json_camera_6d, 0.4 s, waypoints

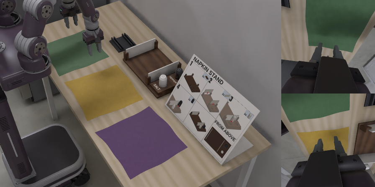R -237 -219 1972, 0 70 72, 85 -38 37, 39. L -385 -388 2133, -1 70 72, -85 38 -38, 39. Base. Camera 1404, 0 -70 -72
{"right": {"position": [-0.237, -0.219, 1.972], "rotation": [-0.533, -0.607, 0.589, 0.846, -0.380, 0.374], "gripper": 0.039}, "left": {"position": [-0.385, -0.388, 2.133], "rotation": [0.533, 0.610, -0.587, -0.846, 0.377, -0.377], "gripper": 0.039}, "base": [0.000, 0.000, 0.000]}

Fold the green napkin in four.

{"right": {"position": [-0.237, -0.219, 1.972], "rotation": [-0.533, -0.608, 0.588, 0.846, -0.380, 0.374], "gripper": 0.039}, "left": {"position": [-0.386, -0.388, 2.133], "rotation": [0.533, 0.610, -0.586, -0.846, 0.378, -0.376], "gripper": 0.039}, "base": [-0.073, 0.061, 0.002]}
